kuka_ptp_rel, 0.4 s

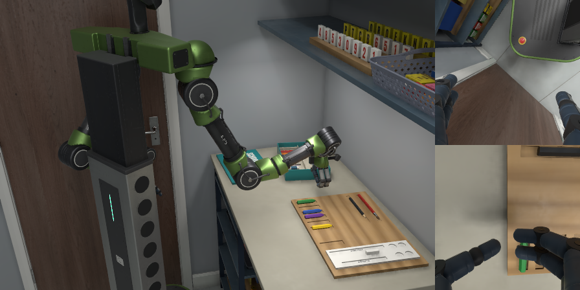R joints 31 20 92 38 -107 104, 532 -432 915, -4 -6 -100, -53 -84 7, 15, tips 0 -17 129, 12 15 130, -12 16 131. L joints 1 -48 125 0 -104 -1, 128 221 768, 21 0 -98, -98 0 -21, 126, tips 0 75 145, 12 -74 147, -12 -74 147. Torso joints 652. Base. Camera -927 -1320 1857, 64 65 -41, 70 -72 -4

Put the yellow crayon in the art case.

R: PTP_REL {A1 0.42, A2 -0.52, A3 1.14, A4 0.33, A5 -0.50, A6 -0.01}
R: GRIP(15.4)
L: PTP_REL {A1 -0.64, A2 -0.78, A3 0.33, A4 0.26, A5 0.74, A6 0.65}
SET_base({forward -16.0, left -2.2, turn_left -1.23})
